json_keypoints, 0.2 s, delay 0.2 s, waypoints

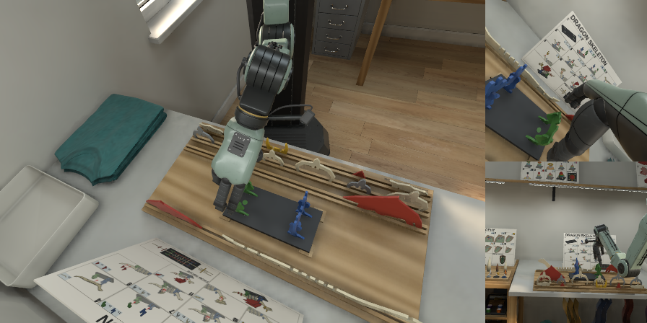R 681 -79 147, -6 -21 -98, 94 -35 2, 105, tips 19 -5 149, 30 120 150, 8 118 150, -13 48 79. Base. Camera 936 26 656, -52 -17 -84, -10 99 -14
{"arm": {"points": [687.9, -53.9, 264.0, 622.3, -57.6, 145.9, 739.1, -101.0, 148.0], "thumb": [19.5, -4.8, 148.8], "index": [30.3, 120.3, 150.4], "middle": [8.2, 117.6, 149.9], "ring": [-13.3, 48.1, 79.4]}, "base": [0.0, 0.0, 0.000]}

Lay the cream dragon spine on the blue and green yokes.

{"arm": {"points": [714.0, -29.7, 301.5, 663.4, -39.1, 183.7, 749.9, -71.2, 185.2], "thumb": [19.5, 13.2, 148.9], "index": [30.7, 103.6, 150.4], "middle": [8.2, 99.7, 149.9], "ring": [-13.3, 48.1, 78.6]}, "base": [0.9, 0.0, 0.000]}
